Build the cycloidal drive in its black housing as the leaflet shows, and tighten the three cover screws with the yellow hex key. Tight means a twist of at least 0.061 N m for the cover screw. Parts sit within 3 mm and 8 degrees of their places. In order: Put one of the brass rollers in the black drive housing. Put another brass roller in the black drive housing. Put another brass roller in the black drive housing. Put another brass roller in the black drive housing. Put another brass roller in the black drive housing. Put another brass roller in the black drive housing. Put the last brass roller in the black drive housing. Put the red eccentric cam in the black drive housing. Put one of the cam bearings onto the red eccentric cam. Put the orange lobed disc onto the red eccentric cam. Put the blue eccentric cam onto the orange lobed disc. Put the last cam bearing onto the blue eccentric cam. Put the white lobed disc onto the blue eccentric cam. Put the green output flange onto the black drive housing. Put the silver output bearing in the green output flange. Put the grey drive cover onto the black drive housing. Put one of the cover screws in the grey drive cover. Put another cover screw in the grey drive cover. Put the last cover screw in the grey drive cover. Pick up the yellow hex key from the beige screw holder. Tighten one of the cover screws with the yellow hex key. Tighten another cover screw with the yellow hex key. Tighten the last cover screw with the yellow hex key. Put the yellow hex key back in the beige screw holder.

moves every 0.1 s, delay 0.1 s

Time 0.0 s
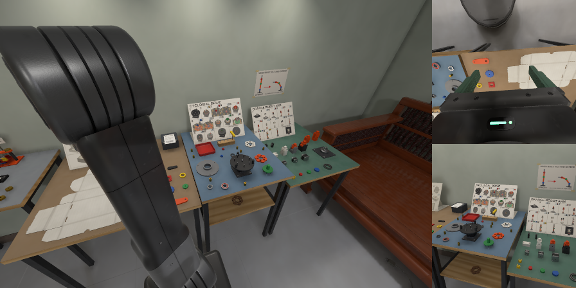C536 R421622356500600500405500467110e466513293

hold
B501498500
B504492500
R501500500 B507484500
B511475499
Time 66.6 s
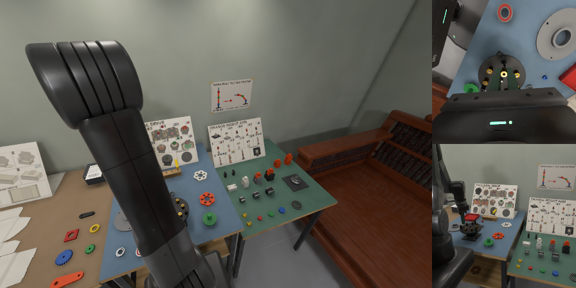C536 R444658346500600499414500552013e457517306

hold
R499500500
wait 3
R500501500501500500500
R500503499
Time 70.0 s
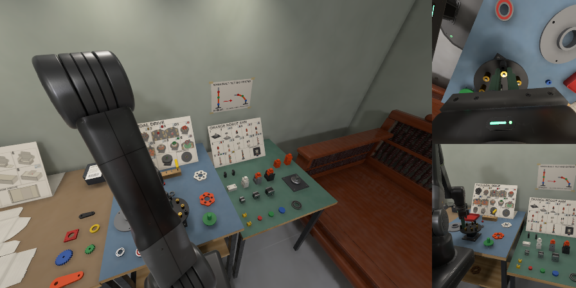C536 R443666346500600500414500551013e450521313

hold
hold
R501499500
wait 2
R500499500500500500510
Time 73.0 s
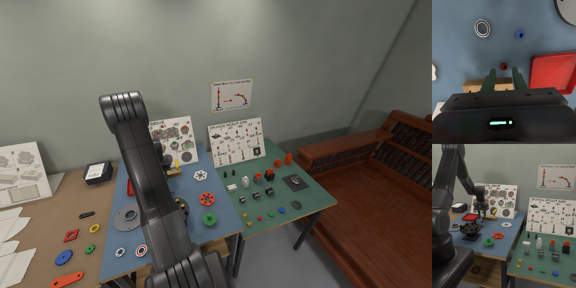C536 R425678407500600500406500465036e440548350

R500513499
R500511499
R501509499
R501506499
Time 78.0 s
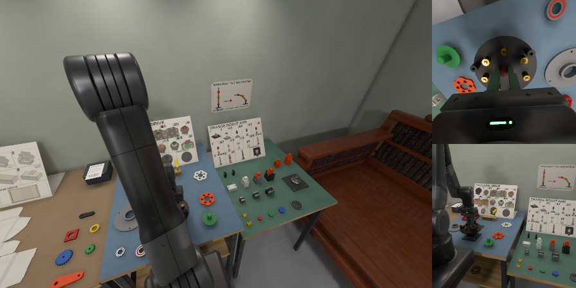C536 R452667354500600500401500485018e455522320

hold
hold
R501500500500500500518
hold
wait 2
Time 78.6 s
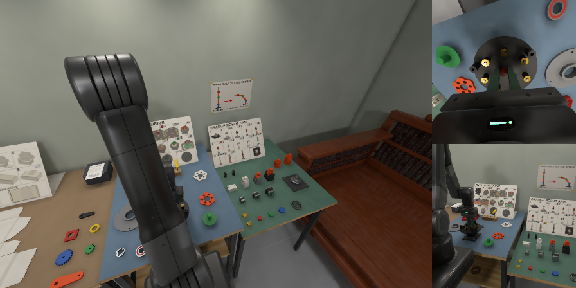C536 R452667354500600500401500485022e454522320

hold
hold
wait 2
R500493499
R500485501
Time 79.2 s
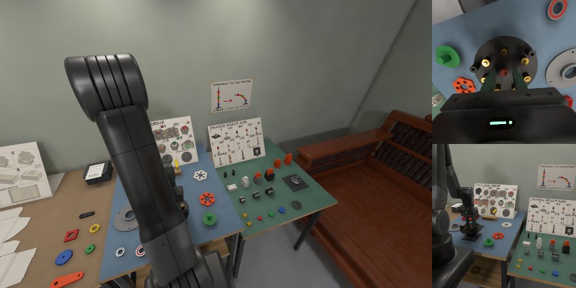C536 R452667354501600500401500485036e454522320

R498478507
R495476516
R491483530
R487494542
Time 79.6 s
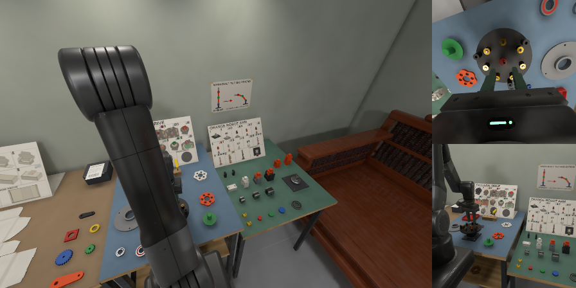C536 R451658360500600500401500485036e459519314

R486506547
R486514545
R487522541
R489529536501499501500
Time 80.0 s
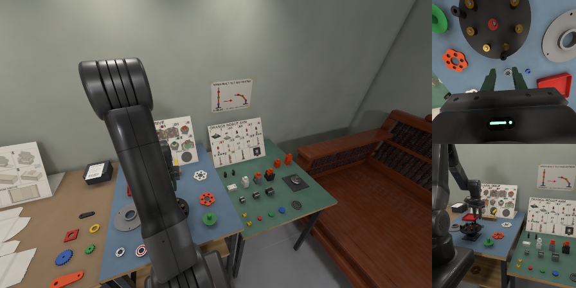C536 R445661379501600499401500485036e455525326

R491533529
R494533520
R497525510
R499515504
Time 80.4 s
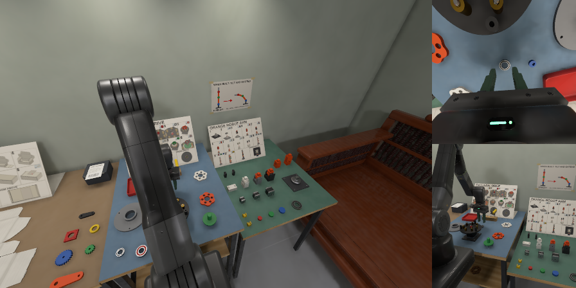C536 R442675390500600499401500484036e448536341

R500506500
hold
hold
hold
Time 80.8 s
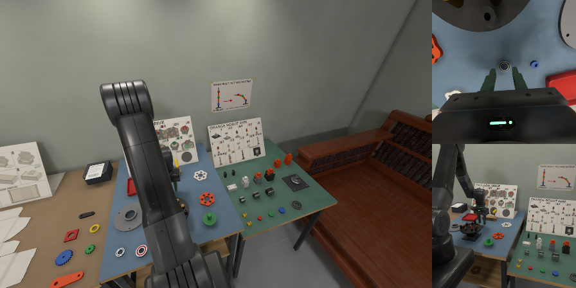C536 R441678391500600500401500484036e447539344

R500505498500500500508
R500510497
R500512497
R500512498
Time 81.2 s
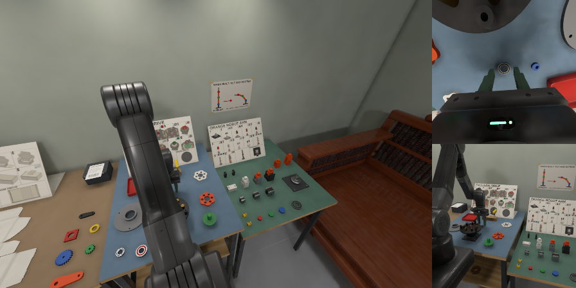C536 R441681390500600500401500484044e446540346

R500510499
R500506500
hold
R501500499
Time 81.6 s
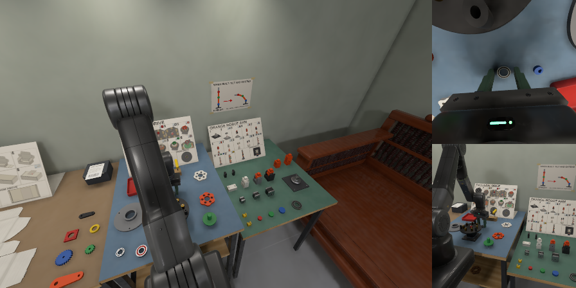C536 R441685390500600500401500484044e444543348

hold
hold
R500499499500501500460
R500499499500501500460
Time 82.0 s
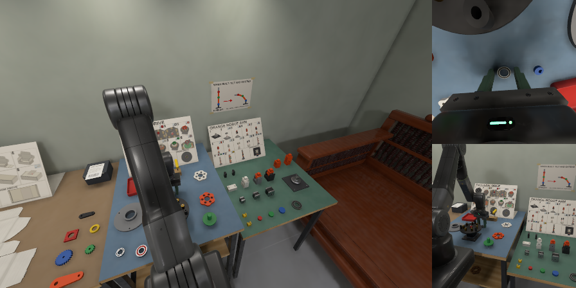C536 R441685390500600500401500484044e444543348

R500500500500500500460
R501500500500500500467
hold
hold
hold
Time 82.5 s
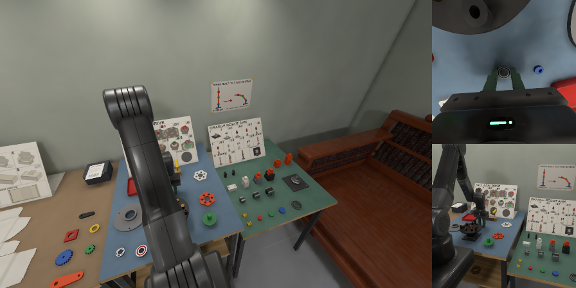C536 R441685390500600500401500485029e444543348

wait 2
R500493499
R501484497
R503471492
R505460486
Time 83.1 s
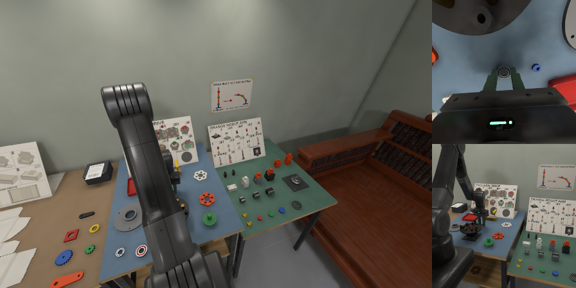C536 R441680389500600500401500485029e445541346

R506456480
R508457474
R511463468
R513470462
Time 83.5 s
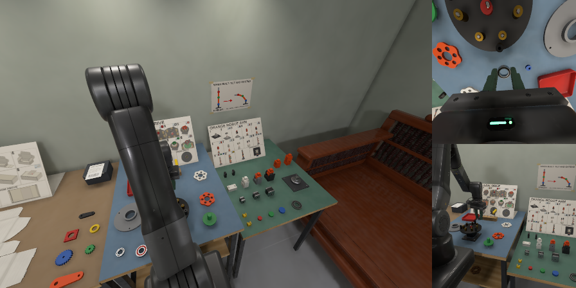C536 R444662380500600500401500485029e452528331

R514482456
R515492453499499500500
R514502458
R511509467
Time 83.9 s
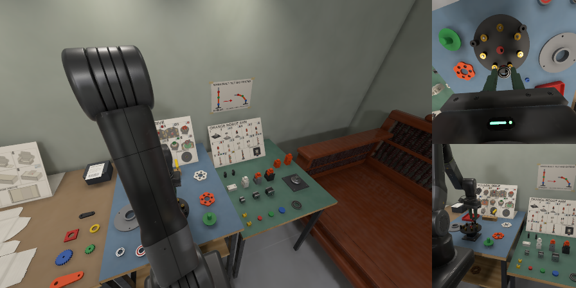C536 R450655362500600500401500484029e459519315

R506512481500500500500
R502512492
R501507498
hold
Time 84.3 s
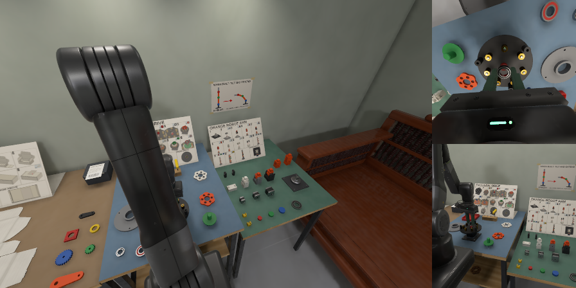C536 R452660355500600500401500484029e459519313

hold
hold
R500500500
R500502500499500503500
R501504499498500506500
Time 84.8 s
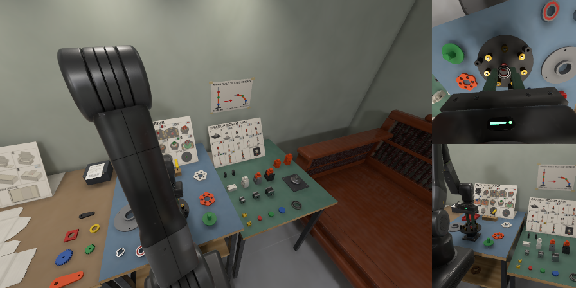C536 R452661355499600500401499484029e459519314

R502505499497501507500
R502505499497501507500
R501504500498500507500
R501504500498500505500
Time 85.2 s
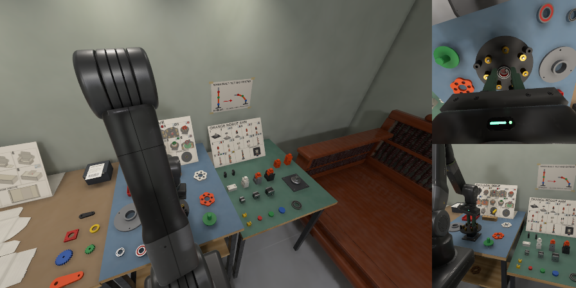C536 R453663354489599496402488485029e460520318

R501504500499500503500
R500504500
R499502499
R498501499
